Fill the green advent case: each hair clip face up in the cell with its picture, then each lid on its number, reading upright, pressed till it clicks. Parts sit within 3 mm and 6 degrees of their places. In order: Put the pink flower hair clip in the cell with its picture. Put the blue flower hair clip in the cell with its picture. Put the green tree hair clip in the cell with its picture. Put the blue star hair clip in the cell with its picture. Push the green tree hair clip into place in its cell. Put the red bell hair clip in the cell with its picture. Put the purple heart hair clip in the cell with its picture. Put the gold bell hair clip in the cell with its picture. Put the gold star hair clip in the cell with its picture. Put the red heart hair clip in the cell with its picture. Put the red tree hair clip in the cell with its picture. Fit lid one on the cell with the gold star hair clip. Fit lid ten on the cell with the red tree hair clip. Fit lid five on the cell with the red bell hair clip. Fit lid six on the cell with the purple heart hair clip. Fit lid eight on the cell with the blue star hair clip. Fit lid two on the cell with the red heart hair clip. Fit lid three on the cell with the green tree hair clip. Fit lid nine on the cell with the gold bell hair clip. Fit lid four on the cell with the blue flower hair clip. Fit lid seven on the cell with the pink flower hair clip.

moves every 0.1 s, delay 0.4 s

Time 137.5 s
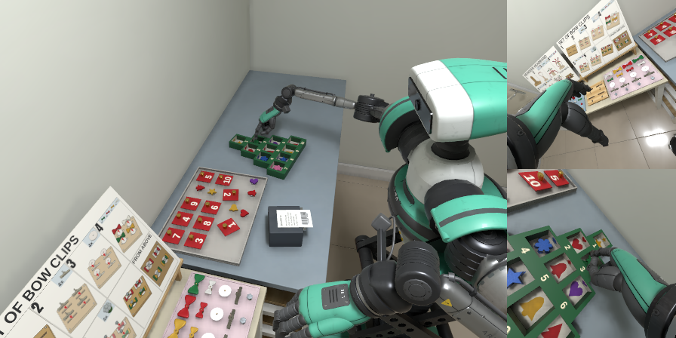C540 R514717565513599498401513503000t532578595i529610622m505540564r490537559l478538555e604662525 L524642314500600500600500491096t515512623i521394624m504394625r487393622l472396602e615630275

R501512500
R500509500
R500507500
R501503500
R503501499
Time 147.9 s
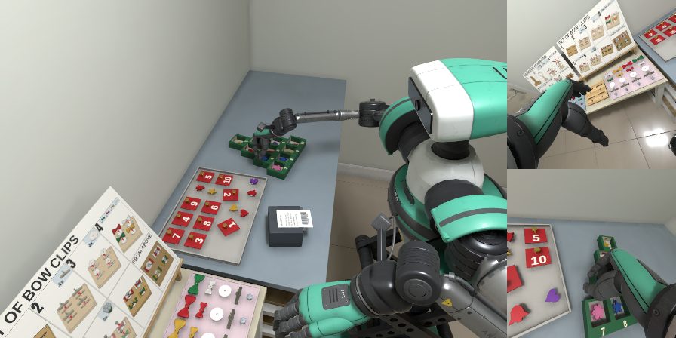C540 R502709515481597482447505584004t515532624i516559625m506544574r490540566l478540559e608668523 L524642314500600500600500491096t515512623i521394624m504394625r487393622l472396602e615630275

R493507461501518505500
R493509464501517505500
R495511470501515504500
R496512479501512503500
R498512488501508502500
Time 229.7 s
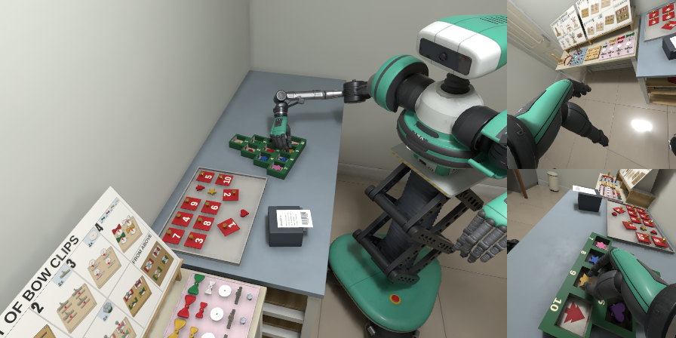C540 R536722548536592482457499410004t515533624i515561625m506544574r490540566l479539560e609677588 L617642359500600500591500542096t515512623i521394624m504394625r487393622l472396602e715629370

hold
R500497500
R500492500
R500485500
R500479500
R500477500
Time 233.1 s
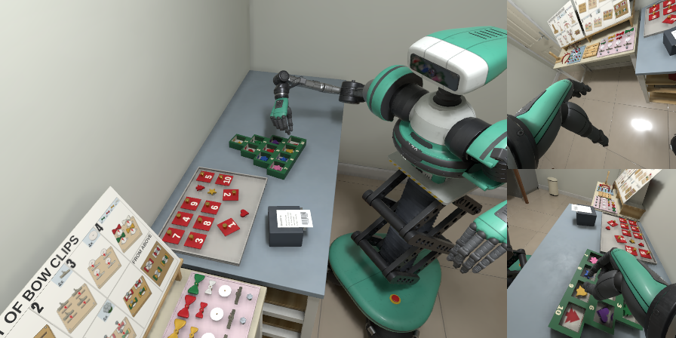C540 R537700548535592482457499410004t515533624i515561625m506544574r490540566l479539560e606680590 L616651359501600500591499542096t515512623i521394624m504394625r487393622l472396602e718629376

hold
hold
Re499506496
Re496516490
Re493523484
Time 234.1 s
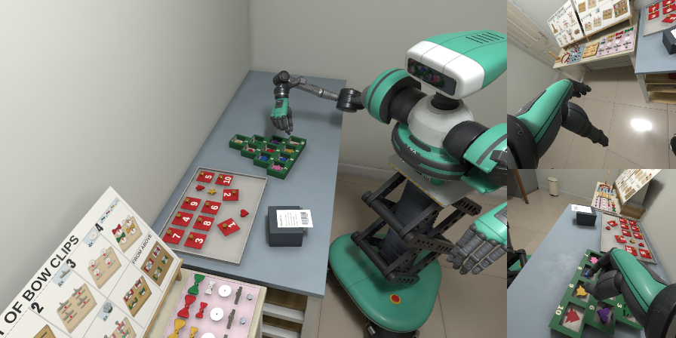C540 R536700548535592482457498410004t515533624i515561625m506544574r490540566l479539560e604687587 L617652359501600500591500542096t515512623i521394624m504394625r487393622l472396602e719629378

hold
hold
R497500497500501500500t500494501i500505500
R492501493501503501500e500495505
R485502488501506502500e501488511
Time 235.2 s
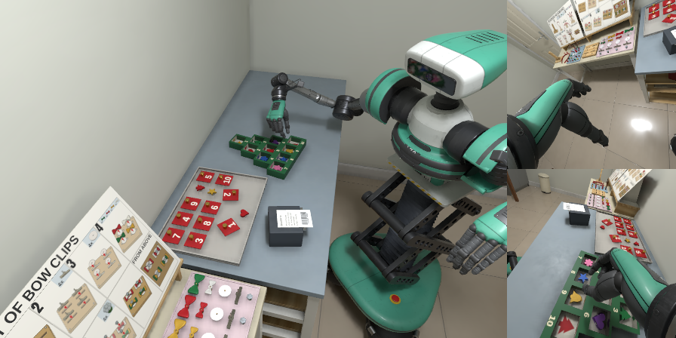C540 R530701543532593481451499413012t515528625i516566625m506544574r490540566l479539560e600692582 L617652359500600500591500542096t515512623i521394624m504394625r487393622l472396602e719629378

R458504466504516506500
R459505466505517505500
R458504465505517505500
R458504465505516505500
R458505465505516505500
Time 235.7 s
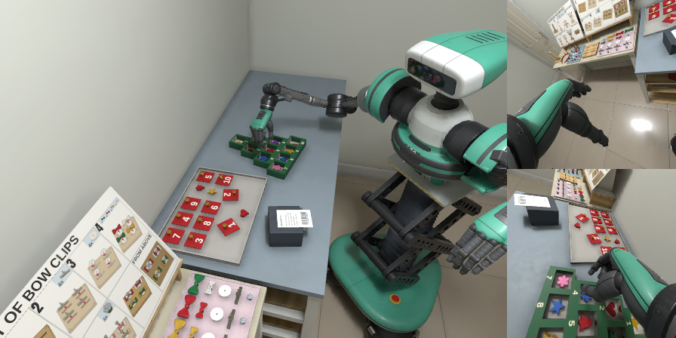C540 R510704527520596480430500429012t515527625i516566625m506544574r490540566l479539560e589689579 L617652359500600500591500542096t515512623i521394624m504394625r487393622l472396602e719629378

R458505465505517504500
R458505464506517504500
R459506464506516504500
R459508464506516503500
R461511466506515503500
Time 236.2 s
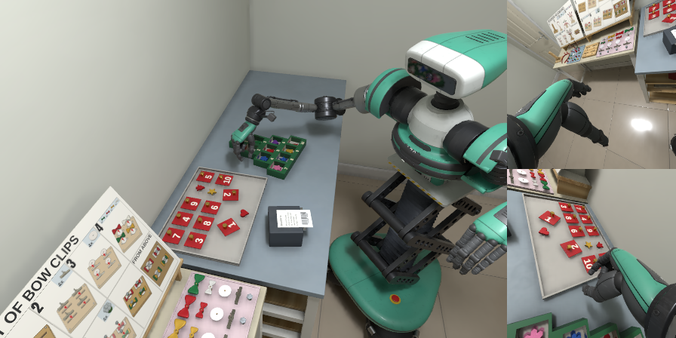C540 R488707509509599485413501452012t515527625i516566625m506544574r490540566l479539560e574687567 L617652359501600500591500542096t515512623i521394624m504394625r487393622l472396602e719629378

R465514469506514503500
R474517476505512502500
R482519483504510502500
R491516491503506502500
R497511497
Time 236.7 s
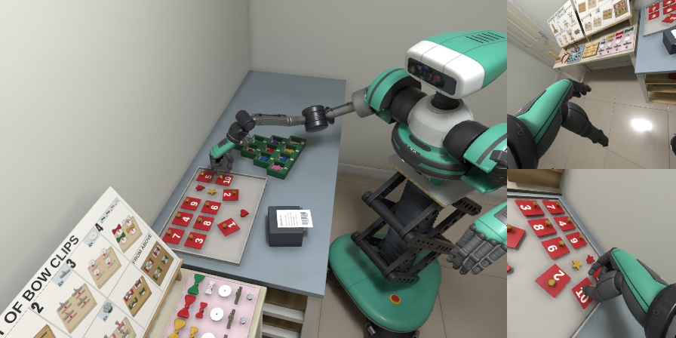C540 R466711492503600494402501478012t515527625i516566625m506544574r490540566l479539560e560684543 L617652359501600500591500542096t515512623i521394624m504394625r487393622l472396602e719629378

R499505500500501501500
R500502500
hold
hold
R500504499
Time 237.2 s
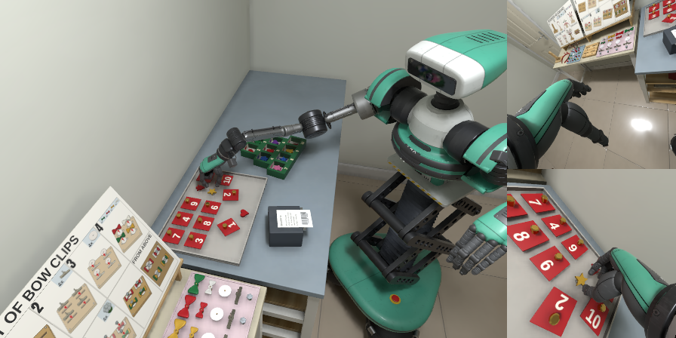C540 R458719485500600500400500492012t515527625i516566625m506544574r490540566l479539560e556681529 L617652359501600500591500542096t515512623i521394624m504394625r487393622l472396602e719629378

R500508500
R501510500
R501509500500499501500
R500507500
R500505500
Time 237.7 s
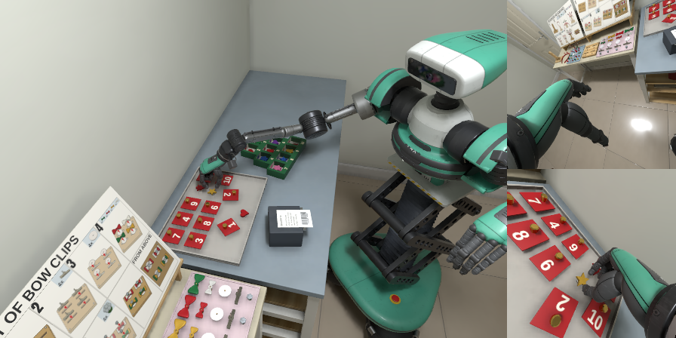C540 R458721485500600499400500493012t515527625i516566625m506544574r490540566l479539560e556681529 L617652359500600500591500542096t515512623i521394624m504394625r487393622l472396602e719629378

hold
hold
R500500500
hold
hold
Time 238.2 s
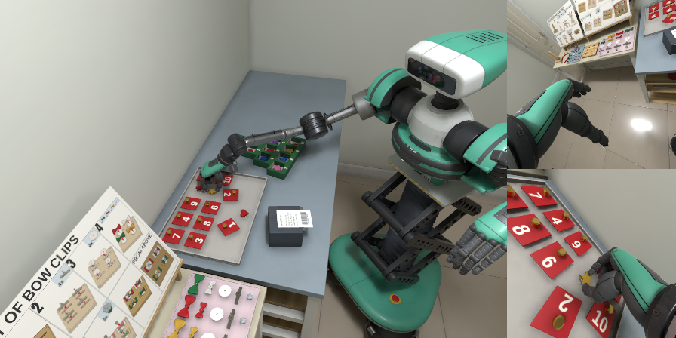C540 R458725485499600499400499492012t515527625i516566625m506544574r490540566l479539560e557683529 L617652359501600500591500542096t515512623i521394624m504394625r487393622l472396602e719629378

hold
Rt500506500i500495500
hold
Rt500506500i500495500
Rt500502499i500498499
Rt500503499i500496499m500500499r500500499l500500499
Rm500500498r500500498l500500498
Rt500504499m500500497r500500497
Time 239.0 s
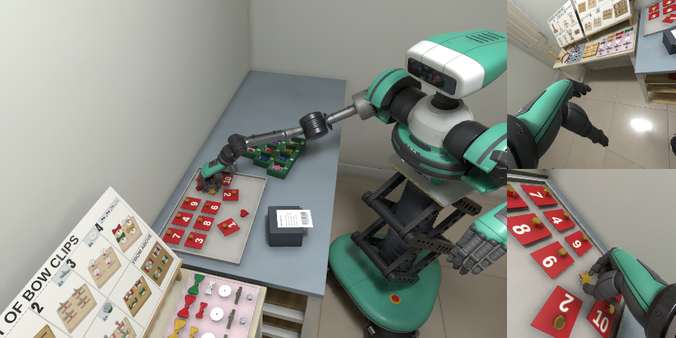C540 R458725485499600499400499492007t515531625i515563626m506544574r490540566l479539560e557683528 L617652359501600500591500542096t515512623i521394624m504394625r487393622l472396602e719629378

Rl500501498
hold
hold
R500499500
R500497500
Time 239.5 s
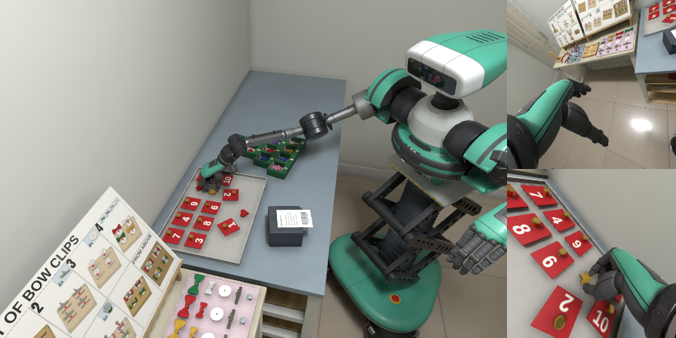C540 R458725485499600499400499492006t515531625i515562626m507544572r490540564l479539558e557683528 L617652359501600500591500542096t515512623i521394624m504394625r487393622l472396602e719629378

R500494500
R500491500
R500486500
R500480502
R503475513500498499500
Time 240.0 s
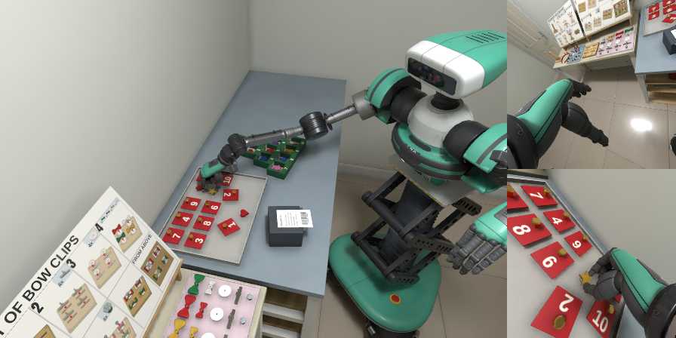C540 R458725485499600499400499492006t515532625i515562626m507544571r490540563l479540557e557683528 L617652359501600500591500542096t515512623i521394624m504394625r487393622l472396602e719629378

R507475527501496499500
R511480541502495499500
R514487550502494499500
R515493555502494498500
R516497557502494498500
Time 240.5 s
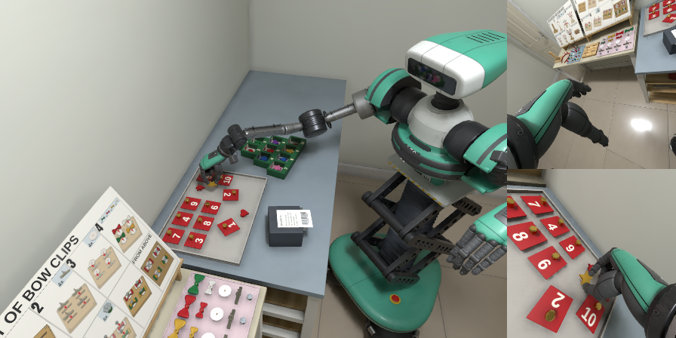C540 R458715488499600499400499490006t515532624i515562626m507544571r490540563l479540557e556681531 L617652359501600500591500542096t515512623i521394624m504394625r487393622l472396602e719629378

R516498556502494499500
R516499556503493499500
R516499556503493499500
R516500557502494499500
R516500557502494499500
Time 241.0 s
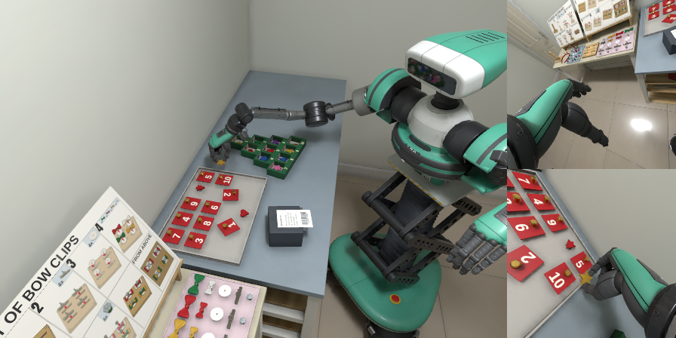C540 R466710515500600504402501480006t515532624i515562626m507544571r490540563l479540557e562683552 L617652359501600500591500542096t515512623i521394624m504394625r487393622l472396602e719629378

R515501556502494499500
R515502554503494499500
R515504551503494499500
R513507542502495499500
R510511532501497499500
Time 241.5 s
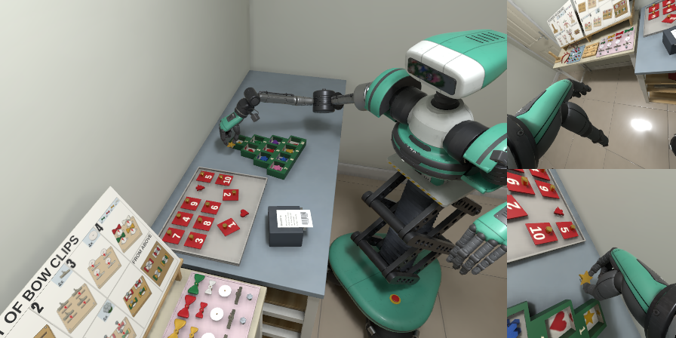C540 R474710544500600508405503469006t515532624i515562626m507544571r490540563l479540557e573680572 L617652359500600500591500542096t515512623i521394624m504394625r487393622l472396602e719629378

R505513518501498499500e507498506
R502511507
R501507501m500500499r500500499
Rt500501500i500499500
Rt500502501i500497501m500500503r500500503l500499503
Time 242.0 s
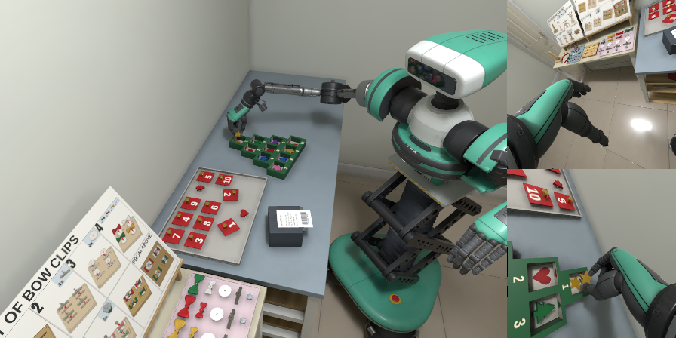C540 R480714566501599512408505461005t515532624i515561626m507544571r490540563l479540557e583676583 L617652359500600500591500542096t515512623i521394624m504394625r487393622l472396602e719629378

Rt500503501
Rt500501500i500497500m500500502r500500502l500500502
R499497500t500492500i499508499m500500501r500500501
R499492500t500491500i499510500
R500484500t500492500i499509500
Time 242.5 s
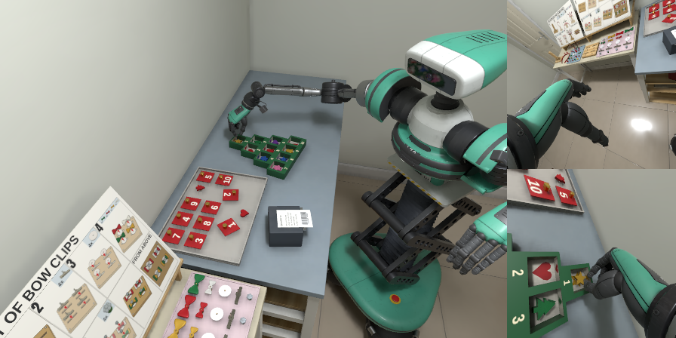C540 R481717566501599512408506460000t515536624i516558626m507544572r490540564l478539558e584676584 L617652359500600500591500542096t515512623i521394624m504394625r487393622l472396602e719629378

R500475500
R500470500
R500469499
R500475499
R500483500
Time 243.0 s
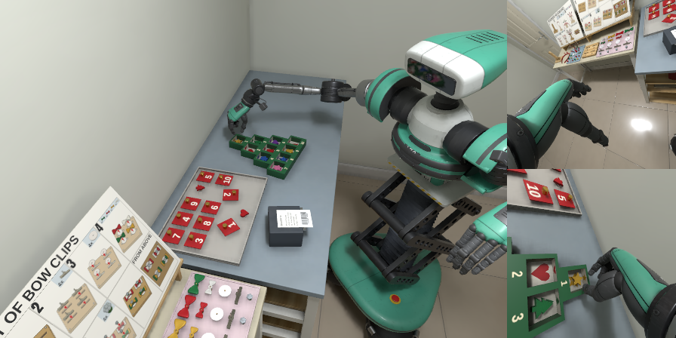C540 R480712567501599512408506461011t515528624i515565626m507544574r490540566l478539560e583674584 L617652359501600500591500542096t515512623i521394624m504394625r487393622l472396602e719629378

R500491501
hold
hold
hold
Rt506502500i500506501m499500502
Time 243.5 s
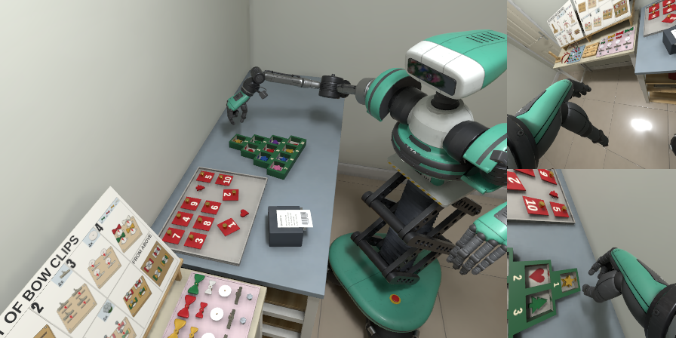C540 R480700566501599512408506460012t515528624i515566626m507544574r490540566l478539560e582669585 L617652359501600500591500542096t515512623i521394624m504394625r487393622l472396602e719629378

Rt529515497i499522500m499500516r500499508l500500501
Rt547534484i502553490m497531547r498512538l499501519
Rt544551468i508564476m497584542r494557553l491526542
Rt518557457i508550474m497604510r493599525l482570533
Rt494546463i509523484m501575484r494590493l483577508
Rt492523480i506509492r499541485l487552488
Ri504502498m502508493r500509493
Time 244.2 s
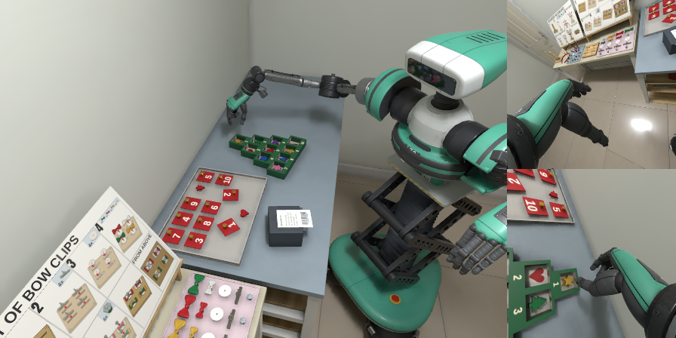C540 R480700566501599512408506461012t544541622i515590626m505546596r490539579l478538564e582669585 L617652359501600500591500542096t515512623i521394624m504394625r487393622l472396602e719629378

Rt500494508i502493506m500474515r501489508l498504496
Rt491488515i502485513m500417513r503444516l503475513
Rt480483517i502473519m501394473r506406487l514433505
Rt475484511m501424444r506417447l518422471
Rt481491504m501472450r504459441l512448454
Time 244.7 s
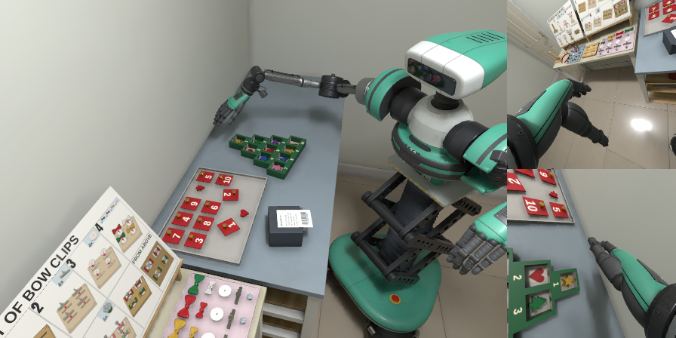C540 R480700566501599512408506460029t561601575i527641600m504649606r483637605l459618591e582669585 L617652359501600500591500542096t515512623i521394624m504394625r487393622l472396602e719629378

Rt491495501i500494503l507486461
Rt497498499m500500493l503500487
Rt499497500m500501495r500500497l501501495
R502500500500501500500m500501496l500501497
R504500500499503500500l500500498
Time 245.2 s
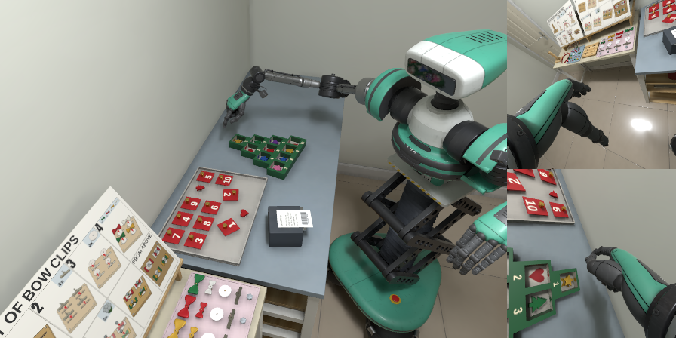C540 R480700566501599512408506461000t536582594i529613620m505539573r490537569l475536571e582669585 L617652359501600500591500542096t515512623i521394624m504394625r487393622l472396602e719629378

R510500501499506499500l500500499
R516500502498509498500
R519506502497512497500
R519515503497516496500
R514523503496518496500
